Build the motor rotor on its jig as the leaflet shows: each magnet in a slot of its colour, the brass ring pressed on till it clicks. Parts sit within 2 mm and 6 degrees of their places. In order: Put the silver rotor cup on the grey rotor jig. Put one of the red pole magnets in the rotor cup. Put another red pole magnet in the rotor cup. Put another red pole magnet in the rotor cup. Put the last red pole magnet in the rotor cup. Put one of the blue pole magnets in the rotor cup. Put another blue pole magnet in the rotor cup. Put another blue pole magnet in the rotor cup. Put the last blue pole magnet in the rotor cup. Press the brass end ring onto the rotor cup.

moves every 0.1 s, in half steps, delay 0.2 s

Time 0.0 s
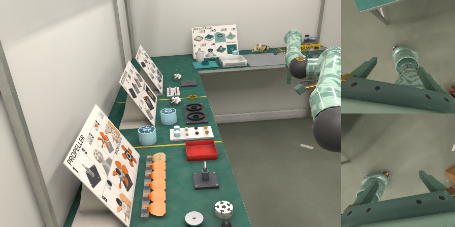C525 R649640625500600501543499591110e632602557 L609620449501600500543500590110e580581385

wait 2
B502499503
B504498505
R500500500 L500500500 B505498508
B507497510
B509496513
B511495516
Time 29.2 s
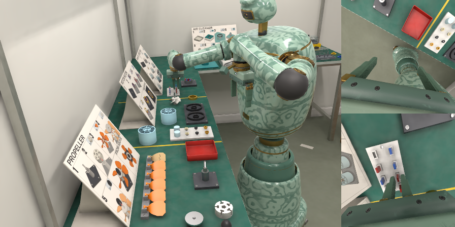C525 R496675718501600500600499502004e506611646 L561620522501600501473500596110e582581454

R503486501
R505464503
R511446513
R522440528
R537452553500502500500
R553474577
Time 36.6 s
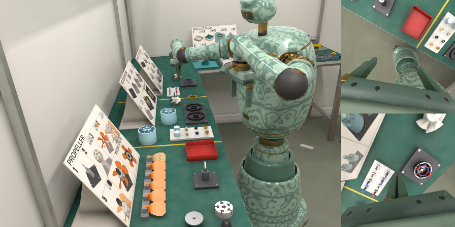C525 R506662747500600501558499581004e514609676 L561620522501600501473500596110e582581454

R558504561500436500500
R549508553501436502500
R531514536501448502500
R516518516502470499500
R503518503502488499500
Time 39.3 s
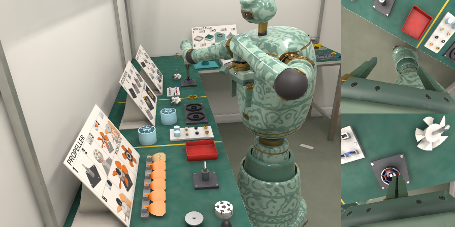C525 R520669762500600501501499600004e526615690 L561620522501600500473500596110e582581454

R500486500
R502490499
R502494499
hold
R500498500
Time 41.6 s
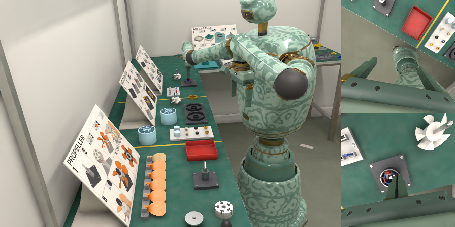C525 R520673762495600501504499600004e527617690 L561620521501600501473500596110e582581454

hold
hold
R501500502500500500514
hold
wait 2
R499492498500504500500
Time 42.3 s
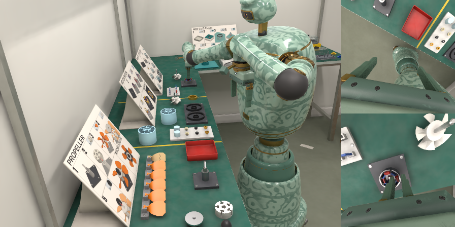C525 R520673762495600501504499600018e527617690 L561620522501600500473500596110e582581454

R497478492500518500500
R493470479499534498500
R482478453499548498500
R471490427499558498500
R461496408499564498500
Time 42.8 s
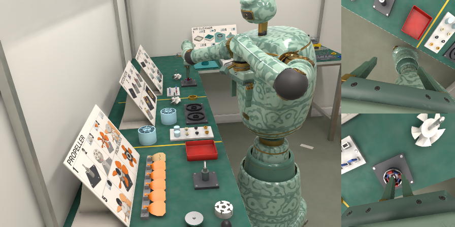C525 R518669758496600502525499597018e522615685 L561620522501600500473500596110e582581454

R458498398497566499500
R457498396497566499500
R457498396497564499500
R457498396497564499500
R457500396497564497500
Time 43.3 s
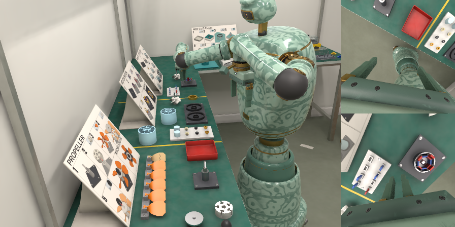C525 R507668733499600504574499567018e508612660 L561620522501600500473500596110e582581454

R458502398495566497500
R462510411496564499500
R477524436497562499500
R488532464497554499500
R495528485498532501500
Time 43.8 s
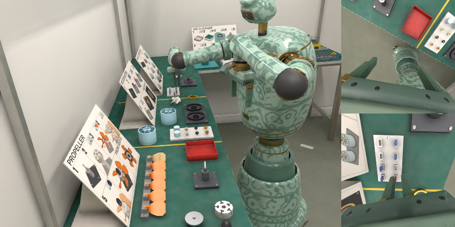C525 R497670710501600502599499516018e505607638 L561620521501600500473500596110e582581454

R499520496
R500512500
R502506499500500500500
hold
hold
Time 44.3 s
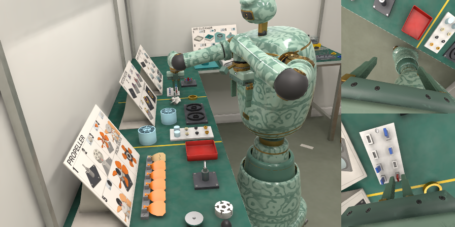C525 R497675708501600501600499502018e505608637 L561620522501600501473500596110e582581454

R501500502
hold
R500500500500500500482
hold
hold
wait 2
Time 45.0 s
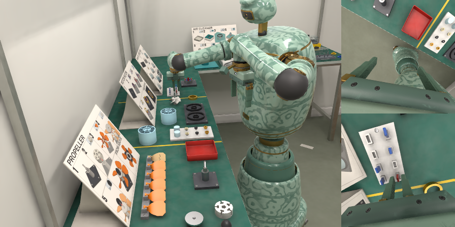C525 R497675708501600501600499502018e505608637 L561620521501600501473500596110e582581454

hold
R503490501500496500500
R503468501500486500500
R505448509500472500500
R513440525500454500500
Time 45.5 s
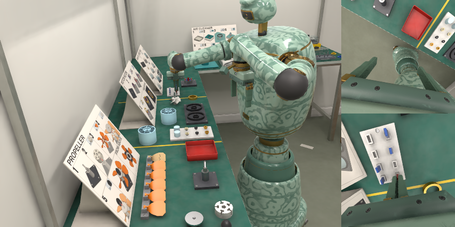C525 R497673709501600501600499506004e505607637 L561620522501600500473500596110e582581454

R522448547500442500500
R532470565500436500500
R540488575500434500500
R543498578500434500500
R543500578500434500500
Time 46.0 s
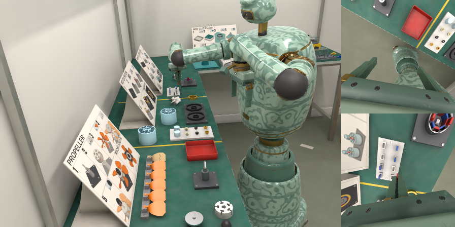C525 R503663721501600501585499553004e505606648 L561620522501600501473500596110e582581454

R543500578500434500500
R543498578501434502500
R543498578503436501500
R540500575503436501500
R534506564502436499500
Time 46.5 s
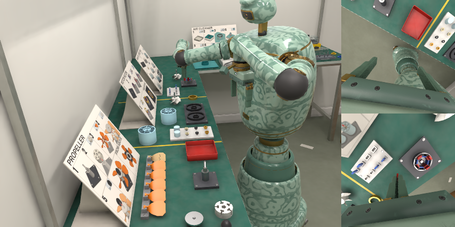C525 R514663740500600501540499592004e511611669 L561620522501600501473500596110e582581454

R524514547500444500500
R513520525501466502500
R504518507
R499512498502498499500
R499508498
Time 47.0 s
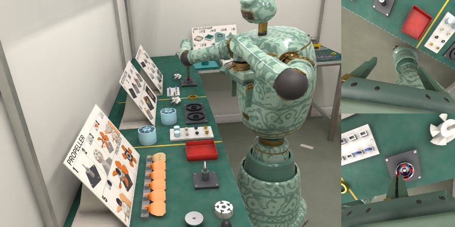C525 R520666751499600501503499600004e518615679 L561620522501600501473500596110e582581454

R500504500500500500500
hold
hold
hold
R500502500
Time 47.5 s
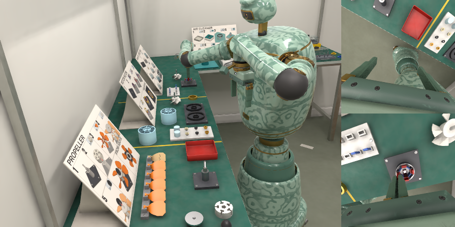C525 R519667750499600501502499600004e518616679 L561620522501600500473500596110e582581454

R498504501
R498506501
R500508500
R500512500
R500512500
R501512502
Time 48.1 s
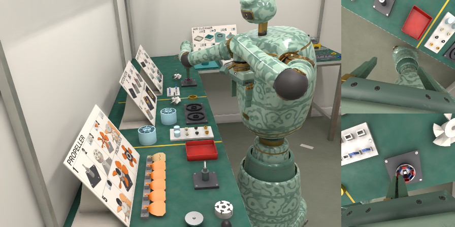C525 R519669750499600501503499600004e518617679 L561620522501600501473500596110e582581454

R503512501
R502512499
R499510498
R499506498
R500502500
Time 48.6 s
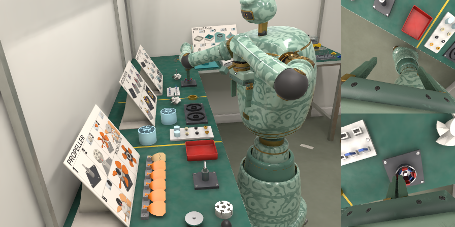C525 R519673750499600501502499600004e519619679 L561620522501600500473500596110e582581454

hold
hold
R500500500500500500514
hold
hold
hold
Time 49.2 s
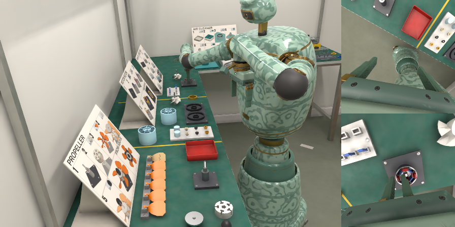C525 R519673750499600501502499600018e519619679 L561620522501600500473500596110e582581454

R500494500500506500500
R497480497500520500500
R491470491500536500500
R478476480500550500500
R468488475500558500500
R463496472500562500500
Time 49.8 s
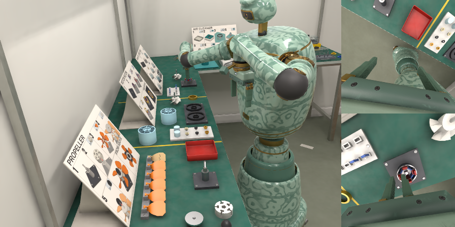C525 R517669749500600501526499597018e516615677 L561620522501600500473500596110e582581454

R464500474500562500500
R462500475500562500500
R462500475500562500500
R461500473498564501500
R463500472498564501500
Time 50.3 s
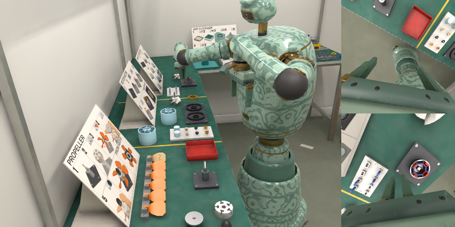C525 R506668742501600502573498568018e512610670 L561620522501600500473500596110e582581454

R461500473500564500500
R465506476500562500500
R472520480500562500500
R481526487500554500500
R492524494500534500500
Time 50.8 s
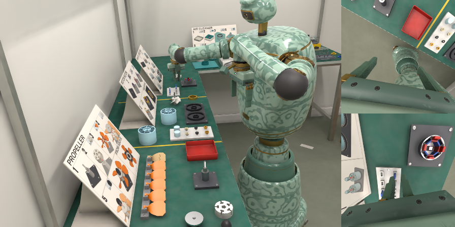C525 R497670736501600500598499518018e509607665 L561620521501600500473500596110e582581454

R497518499501514502500
R500512500
hold
R502502499
hold
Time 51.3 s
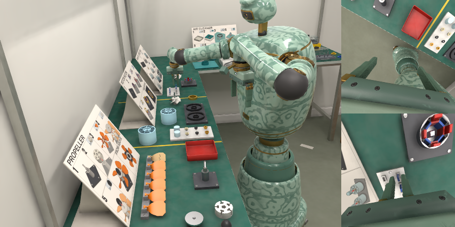C525 R496675736501600501600499502018e509608665 L561620522501600500473500596110e582581454

hold
hold
R500498500500500500482
hold
hold
hold
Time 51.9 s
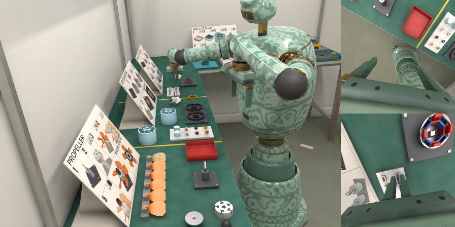C525 R496675735501600501600499502004e509608665 L561620522501600500473500596110e582581454

R502490499500502500500
R501468502500508500500
R505450509500518500500
R518440523500534500500
R535448543500548500500
R552468567500558500500
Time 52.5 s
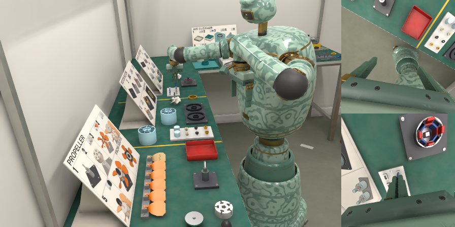C525 R497668737501600501600499493004e509602666 L561620521501600501473500596110e582581454

R561488583500562500500
R565496586500562500500
R556500574500558500500
R542506556500548500500
R526514533503534501500
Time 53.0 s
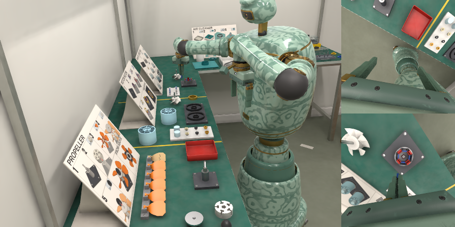C525 R511662755502600499582498443004e518598685 L561620522501600501473500596110e582581454

R512518517503518501500
R504518505
R500514500
R500508500
hold
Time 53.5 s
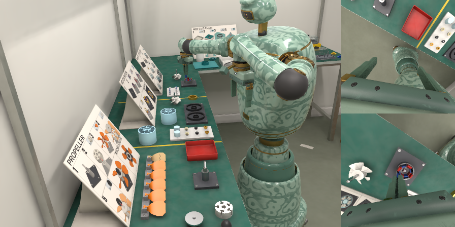C525 R516666762501600500569499427004e522600690 L561620522501600501473500596110e582581454

hold
hold
R500502500
R500504500500502500500
R503508501
R503508501
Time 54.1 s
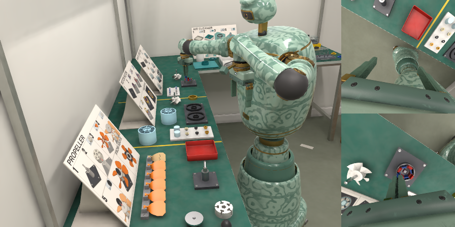C525 R516667762501600500568499427004e522601690 L561620522501600500473500596110e582581454

R502510499
R500512500
R500516500
R501514502
hold
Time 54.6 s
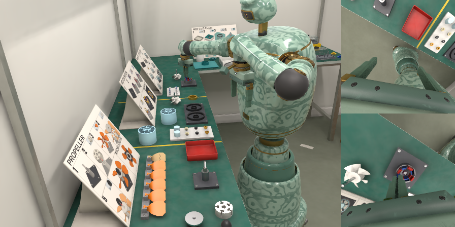C525 R516670762501600500568499427004e523603690 L561620522501600501473500596110e582581454

hold
hold
R500500500500500500514
hold
hold
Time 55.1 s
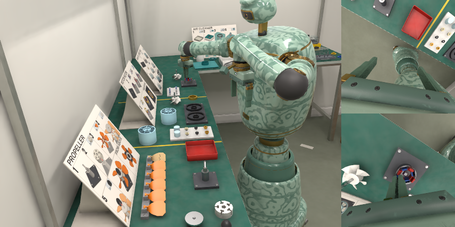C525 R516671762501600499568499427017e523603690 L561620522501600500473500596110e582581454

hold
R499494496500496500500
R494484487500490500500
R484480470500478500500
R470488442500464500500
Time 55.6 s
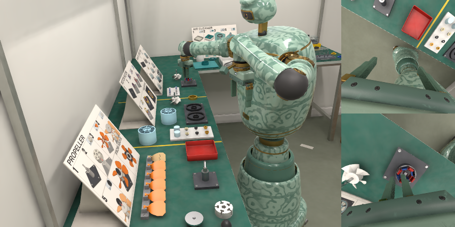C525 R515670761501600500571499429018e522603689 L561620522501600500473500596110e582581454

R456496420500452500500
R447502404500442500500
R446502400499438498500
R448502401499438498500
R456506412498444501500
